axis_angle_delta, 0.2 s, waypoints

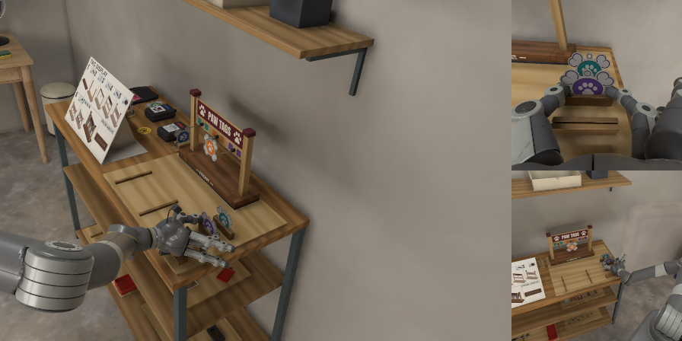R 656 -355 58, 86 -42 -29, -44 -90 1, 64, tips 0 -61 175, 30 126 155, 0 26 177, -30 123 159. Base. Camera -145 -842 937, 75 34 -57, 47 -88 10

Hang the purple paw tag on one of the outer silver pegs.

position: 0.0 0.0 0.9; rotation: 0.19 -0.98 -0.04 0.6; gripper: 4.9; thumb: 0.0 0.3 0.0; index: 0.0 0.0 0.1; middle: 0.0 -0.4 -0.1; ring: 0.0 0.3 -0.3
base: -0.1 0.0 0.0
